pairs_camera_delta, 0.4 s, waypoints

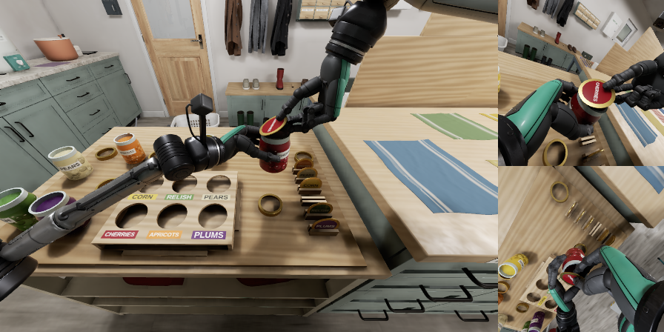R 76 -98 356, -82 42 39, 57 64 51, 0, tips 17 37 124, 24 52 126, 6 53 125, -10 43 56, -22 42 51. L 58 -44 402, 93 26 24, 0 67 -74, 65, tips 15 -9 124, 21 -88 125, 3 -89 125, -13 -87 122, -28 -83 109. Base. Head 0 30. Camera 433, 0 -75 -67

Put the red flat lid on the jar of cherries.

R: position x=+1 y=-1 z=-2 grip=+1 thumb thumb_x=+0 thumb_y=+10 thumb_z=-4 index index_x=-2 index_y=-6 index_z=-2 middle middle_x=+0 middle_y=-3 middle_z=-2 ring ring_x=+0 ring_y=-1 ring_z=+0 little little_x=+0 little_y=+0 little_z=+0 | L: position x=+0 y=+0 z=-1 grip=-15 thumb thumb_x=+4 thumb_y=-44 thumb_z=-12 index index_x=-1 index_y=+25 index_z=-3 middle middle_x=+1 middle_y=+14 middle_z=-2 ring ring_x=+1 ring_y=+6 ring_z=+0 | base forward=+0 left=+0 turn_left=+0.0
